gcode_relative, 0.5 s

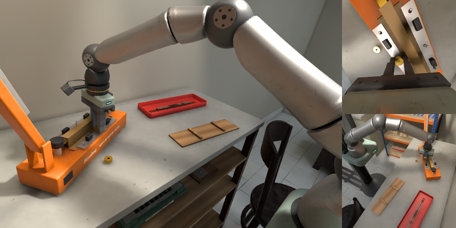R 671 193 84, 0 1 -100, 100 8 0, 24. Base. Camera 107 484 465, 59 -67 -45, -70 -71 13

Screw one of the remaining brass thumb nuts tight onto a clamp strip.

G91 G1 X0.3 Y0.1 Z-0.2 A0.2 B-0.1 C-61.1 S0.1
